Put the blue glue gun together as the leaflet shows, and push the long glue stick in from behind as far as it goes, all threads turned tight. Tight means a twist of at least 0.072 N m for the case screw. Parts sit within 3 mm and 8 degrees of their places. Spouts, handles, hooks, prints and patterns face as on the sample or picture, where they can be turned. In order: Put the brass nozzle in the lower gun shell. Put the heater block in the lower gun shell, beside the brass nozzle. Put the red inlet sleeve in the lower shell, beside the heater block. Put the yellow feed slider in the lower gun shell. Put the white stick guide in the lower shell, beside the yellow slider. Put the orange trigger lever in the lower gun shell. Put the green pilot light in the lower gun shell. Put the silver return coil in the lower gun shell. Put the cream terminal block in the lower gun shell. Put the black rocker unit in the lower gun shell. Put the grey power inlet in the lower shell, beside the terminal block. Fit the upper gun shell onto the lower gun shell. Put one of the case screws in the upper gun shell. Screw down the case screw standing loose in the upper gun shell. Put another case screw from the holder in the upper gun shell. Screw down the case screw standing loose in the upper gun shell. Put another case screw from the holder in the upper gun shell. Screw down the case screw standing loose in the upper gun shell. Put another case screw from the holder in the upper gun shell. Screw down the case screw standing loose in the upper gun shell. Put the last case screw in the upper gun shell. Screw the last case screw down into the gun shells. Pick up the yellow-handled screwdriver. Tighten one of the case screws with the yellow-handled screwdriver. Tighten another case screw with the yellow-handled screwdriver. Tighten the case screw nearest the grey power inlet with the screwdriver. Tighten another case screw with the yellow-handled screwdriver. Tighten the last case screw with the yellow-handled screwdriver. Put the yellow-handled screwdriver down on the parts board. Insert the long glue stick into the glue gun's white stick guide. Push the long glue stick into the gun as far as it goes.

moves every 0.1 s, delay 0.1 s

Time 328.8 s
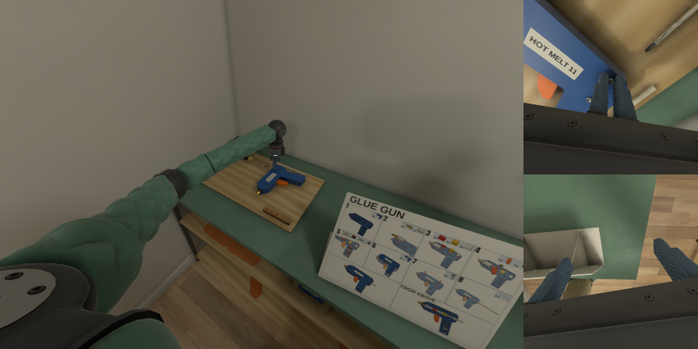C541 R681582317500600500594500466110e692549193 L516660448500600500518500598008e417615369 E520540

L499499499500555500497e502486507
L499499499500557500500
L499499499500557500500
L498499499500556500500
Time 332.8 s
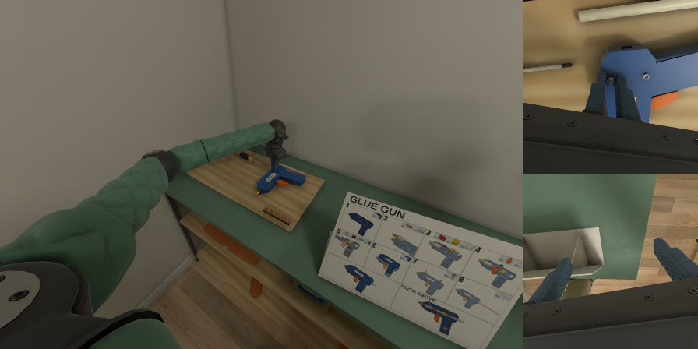C541 R681582317500600500594500466110e692549192 L516659448500600500567500426014e413601374 E520540

L499499499500444500500e510512497
L499498499500443500500
L499499499500443500500
L499499499500443500500e511513497
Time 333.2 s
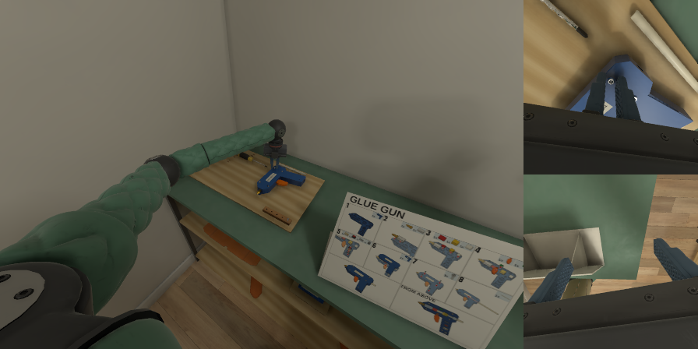C541 R681582317500600500594500466110e692549192 L516660448500600500600500500014e414605372 E520540

L499499499500444500500
L499499499500443500500
L498499500500443500500e513513497
L498499500500444500500
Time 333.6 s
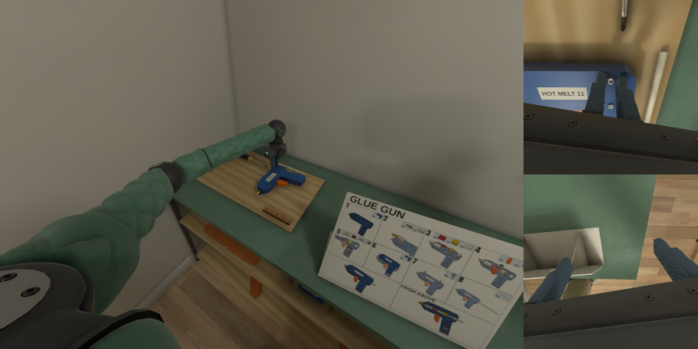C541 R681582317500600500594500466110e692549193 L516660448500600500567500574014e416611370 E520540

L499498499501444500500
L500499498500443500500e515514496
L499499499500447500500
L498499500500467501500
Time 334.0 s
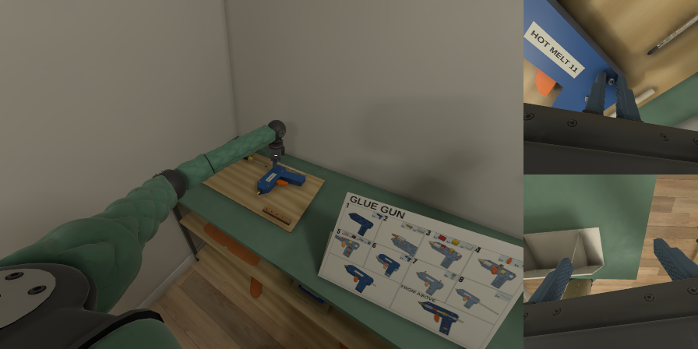C541 R681582317500600500594500466110e692549193 L516660448500600500490500600014e418617368 E520540

L499499499500488500500
hold
hold
L499499499500524500492
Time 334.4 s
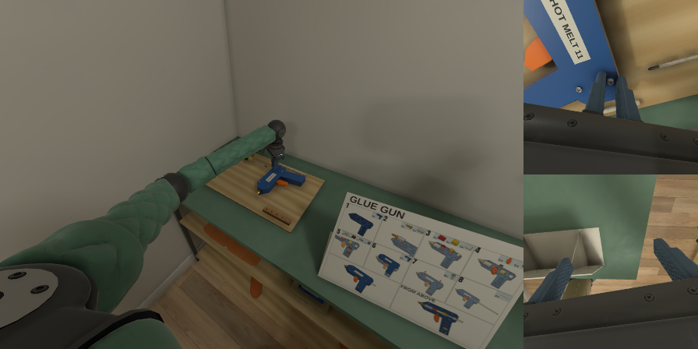C541 R681582317500600500594500466110e692549193 L515660448500600500461500592014e419619367 E520540

L499499500500547500500e501486508
L499498500500555500500
L498498499500556500500
L499498499500557499500e501485507
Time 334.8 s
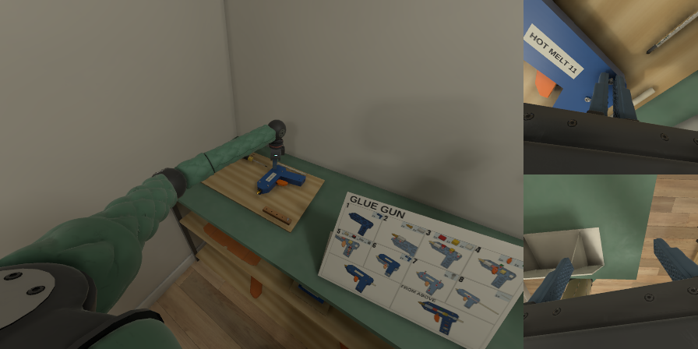C541 R681582317500600500594500466110e692549193 L516660448500600500513500599008e417615369 E520540

L499498499500556499497
L499498499500556500500
L499499499500556500500
L499498500500556500500e504487506
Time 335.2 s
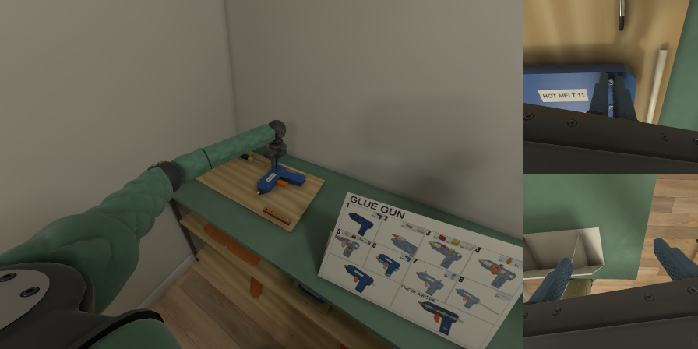C541 R681582317500600500594500466110e692549192 L516660448500600500583500556008e415609371 E520540

L498498500500557499500
L498498500500556500500
L499498499500556500500e506489506
L500498499500556500500
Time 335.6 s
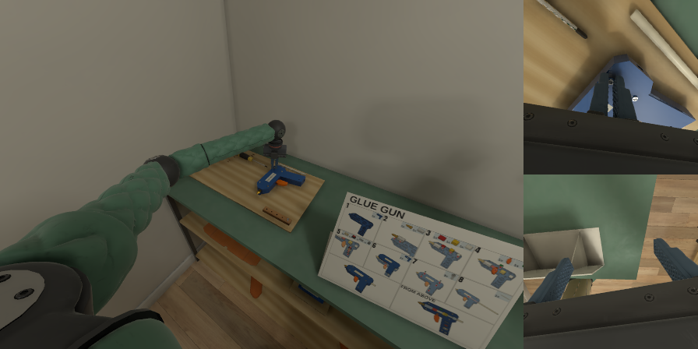C541 R681582317500600500594500466110e692549192 L515660448500600500597500476008e413604372 E520540

L499498499500557500500
L499498499500558500500
L498498499500556500500e507491505
L498498499500556500500
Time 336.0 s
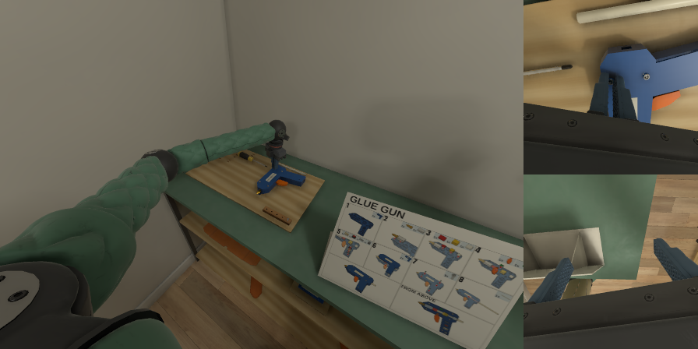C541 R681582317500600500594500466110e692549192 L516660448500600500547500412008e412600374 E520540

L498498500500556500500
L499499500500556500500e509492505
L499498499500556500500
L499498499500555500500
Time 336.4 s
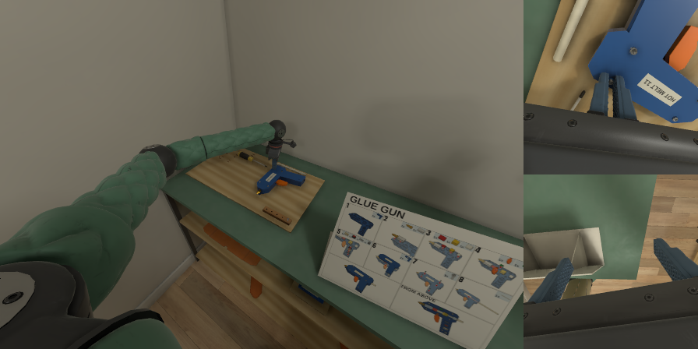C541 R681582317500600500594500466110e692549192 L516660448500600500466500406008e412595375 E520540

L499499499500557500500
L499498500500556499500e508494504
L499498500500556499500
L499498500500557500500
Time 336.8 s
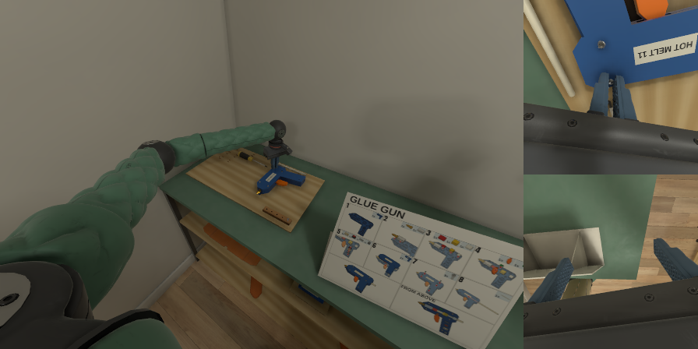C541 R681582317500600500594500466110e692549192 L516660448500600500408500461008e411592376 E520540

L499499499500557500500e509494504
L499498499500556500500
L499498499500548500507
L499498499500511500500
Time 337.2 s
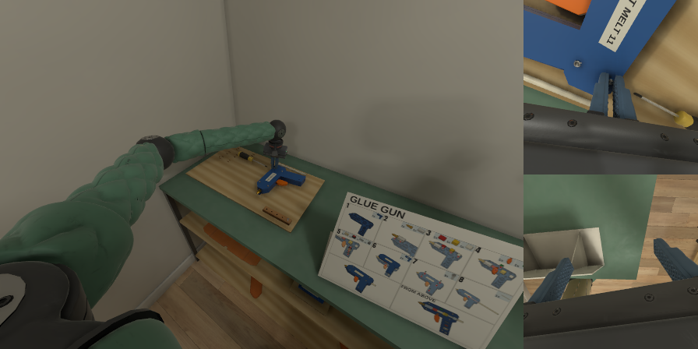C541 R681582317500600500594500466110e692549192 L516660448499600500409500541008e411589377 E520540

L499498499500469500500e508505500
L499499499500448500500
L499499499500444500500
L499499499500443500500e508509499
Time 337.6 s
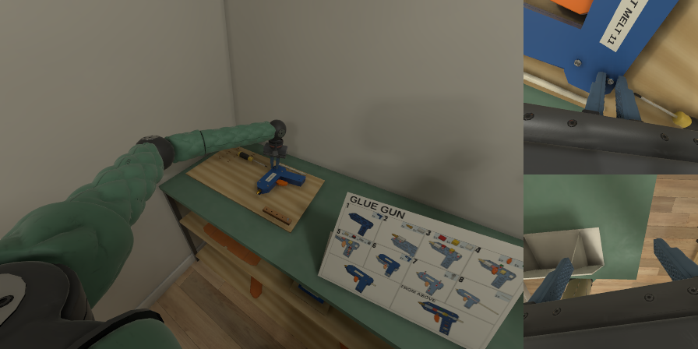C541 R681582317500600500594500466110e692549192 L516660448499600500402499520015e412590377 E520540

L499498500500443500500
L498499499500444500500
L499499499500443500500e509510499
L499498499500444500500
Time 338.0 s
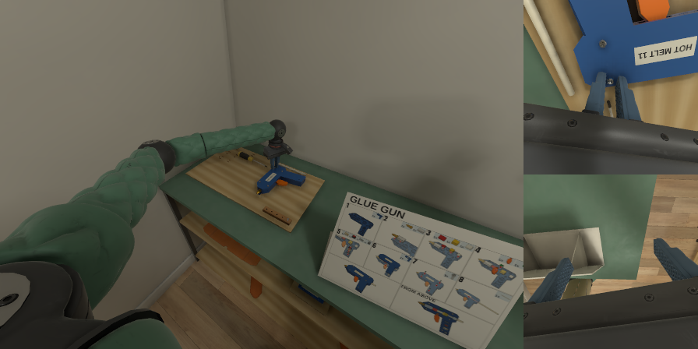C541 R681582317500600500594500466110e692549192 L515660448500600499420499440015e412593376 E520540

L499498499500443500500
L499499499500443500500e509510499
L499499500500444500500
L499498500500444500500
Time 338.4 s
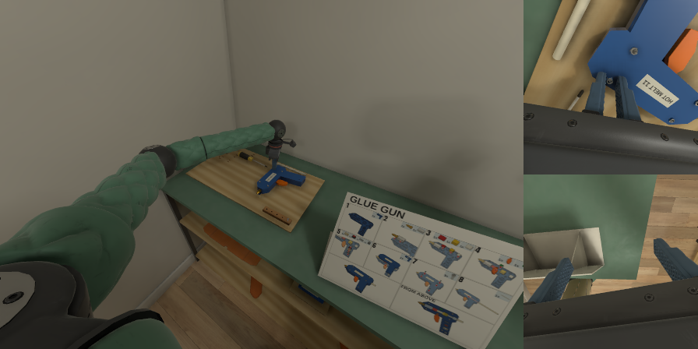C541 R681582317500600500594500466110e692549192 L516660448500600499490499400015e412597375 E520540

L499499499500444500500e510510499
L499499499500443501500
L498498499500443500500
L499499499500444500500
